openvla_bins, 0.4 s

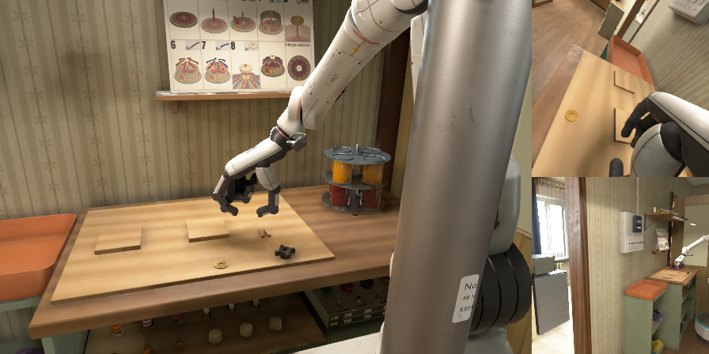R -44 94 863, 0 95 32, -99 -4 10, 25, tips 24 34 155, 24 98 156, 9 62 105, -14 57 93, -31 55 84. Base. Camera 443, 1 -95 -32

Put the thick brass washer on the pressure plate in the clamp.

95 167 82 130 77 110 46 128 128 128 128 128 128 128 128 128 128 128 128 128 128 128 128 128 128
